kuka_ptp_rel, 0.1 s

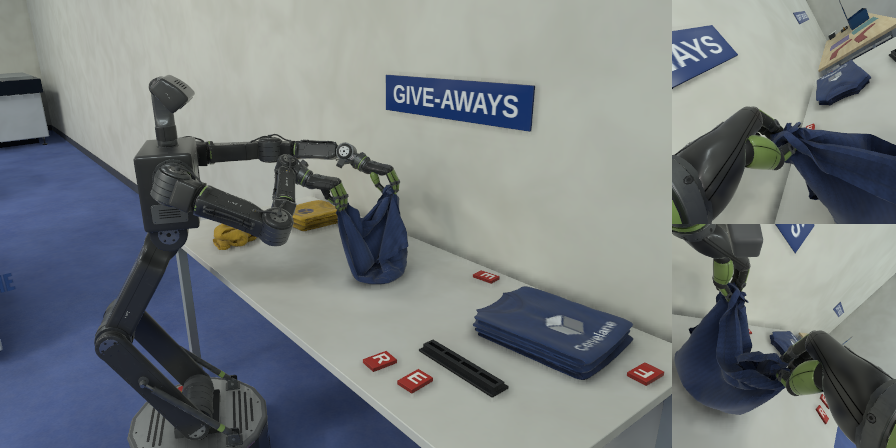R joints 65 19 -64 108 3 -114 76, 558 -101 269, 39 -18 -91, 82 -39 42, 0, tips 16 46 122, 21 57 126, 2 53 125, -12 48 122, -28 50 110. L joints 88 8 -88 37 108 -29 -22, 753 -5 267, 32 -28 -91, -70 57 -42, 0, tips 28 -46 122, 21 -63 127, 4 -55 125, -13 -51 121, -27 -53 109. Torso joints 456. Base. Camera 237 -1802 828, 16 93 -34, 98 -19 -3

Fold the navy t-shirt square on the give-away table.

R: PTP_REL {A1 -0.68, A2 -0.55, A3 -0.88, A4 -0.17, A5 -0.67, A6 -0.27, A7 1.19}
L: PTP_REL {A1 -0.78, A2 1.17, A3 -0.40, A4 1.65, A5 -0.30, A6 0.99, A7 0.30}
